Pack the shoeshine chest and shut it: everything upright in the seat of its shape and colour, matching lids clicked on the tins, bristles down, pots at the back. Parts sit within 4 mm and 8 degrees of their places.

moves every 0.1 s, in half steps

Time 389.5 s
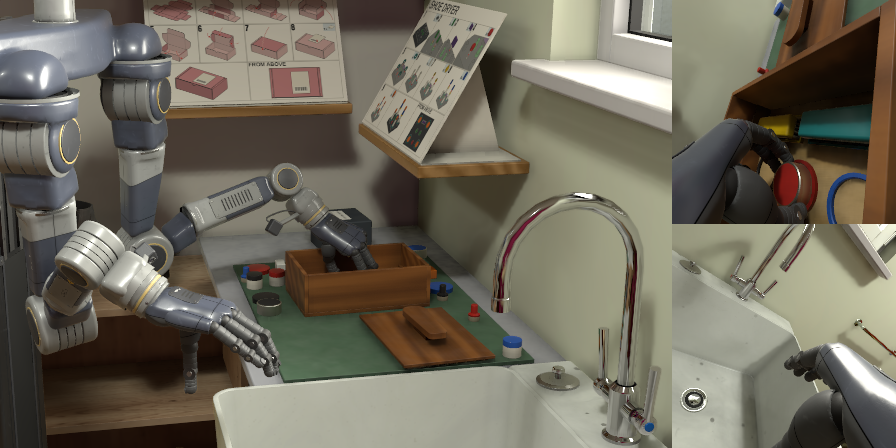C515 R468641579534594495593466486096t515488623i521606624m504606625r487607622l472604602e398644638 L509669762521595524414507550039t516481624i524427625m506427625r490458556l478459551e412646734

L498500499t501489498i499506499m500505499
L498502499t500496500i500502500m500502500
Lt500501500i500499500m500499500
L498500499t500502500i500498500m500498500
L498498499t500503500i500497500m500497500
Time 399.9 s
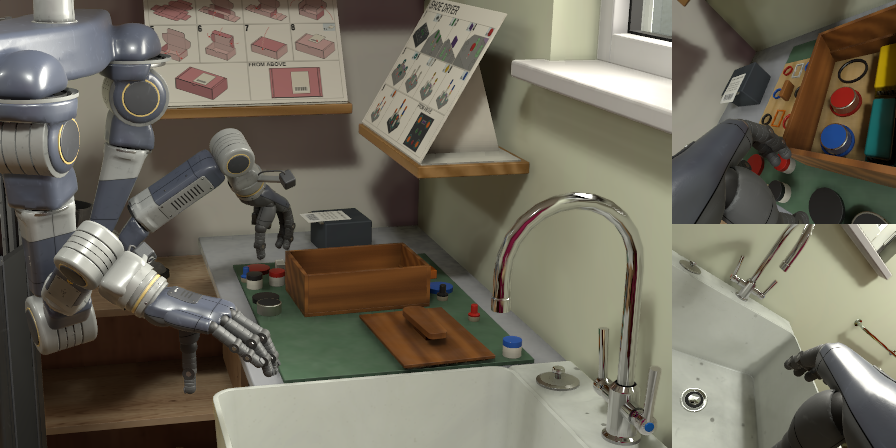C515 R467641579534594495593466486096t515488623i521606624m504606625r487607622l472604602e398644638 L469651750498600503451502413057t514489624i524418625m506417625r490460566l479461559e396645718

L469578491e397458447
L490580497e439470472
L498566499e465482490
L499546502e480490496
L499522502e490496497
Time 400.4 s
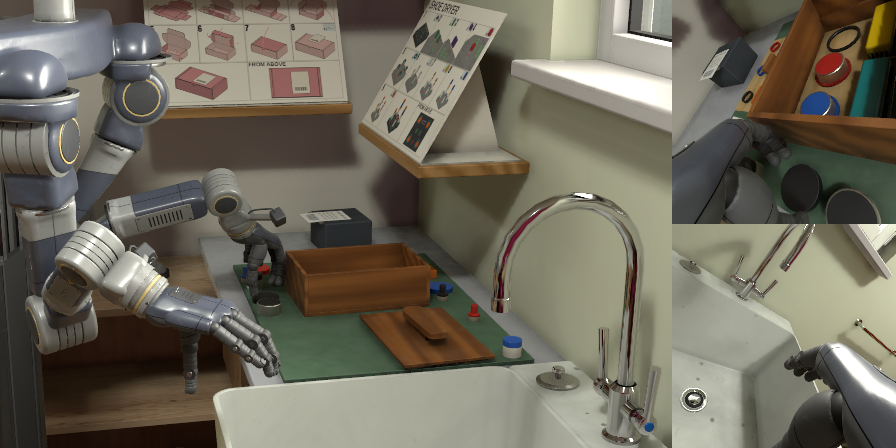C515 R468641579534594495593466486096t515488623i521606624m504606625r487607622l472604602e397644638 L467668749500600501452501412057t514489624i524418625m506417625r490460566l479461559e379637711

L498506499e496500499
hold
hold
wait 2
L499510502498504499500t501502500i500498500m500498500
L499518502498506499500e488496505
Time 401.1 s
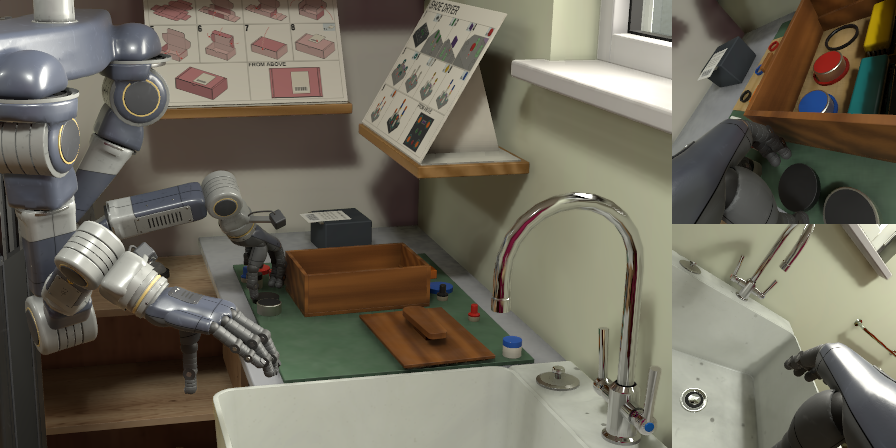C515 R468641579534594495593466486096t515488623i521606624m504606625r487607622l472604602e397644638 L467670749500600501451501413057t515489624i524417625m506417625r490460566l479461559e378637711

L498520501500504500500
L498516499t500501500
L500508500
hold
L498502499
hold
Lt500496500i500505500m500504500
